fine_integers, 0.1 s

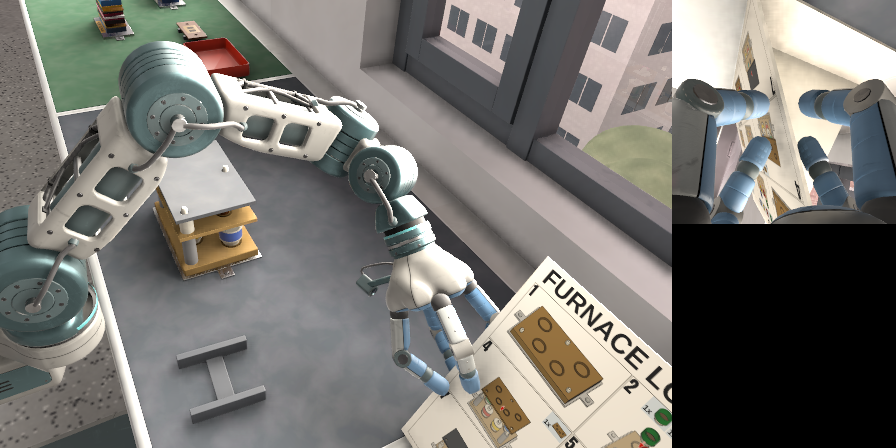R 597 -423 114, 6 -74 -67, 92 -21 32, 41, tips 0 -30 157, 30 0 158, 0 30 158, -30 0 158. Base. Camera 245 -673 667, 40 65 -64, 88 -48 6
59683,-42275,11406,19443,13391,-5208,4066,0,-2970,15727,2995,0,15768,0,2996,15769,-2998,0,15766,0,0,0

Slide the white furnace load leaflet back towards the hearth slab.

59710,-42229,11414,19427,13389,-5199,3861,0,-2767,15723,2690,0,15772,0,2692,15773,-2693,0,15770,-2,2,-1
